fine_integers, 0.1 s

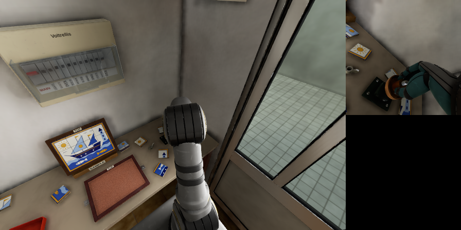R 484 -193 112, 0 0 -100, 99 -10 0, 16, tips 12 25 104, 20 53 105, 5 54 105. Base. Camera 8 110 699, 61 -43 -67, -58 -82 0
48358,-19298,11210,-23290,-21048,19,1595,1209,2459,10442,2020,5261,10494,489,5365,10503,0,0,0

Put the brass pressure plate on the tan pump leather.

48341,-19273,11189,-23292,-21056,24,1713,1200,2351,10443,2019,5355,10505,488,5465,10502,-9,11,0
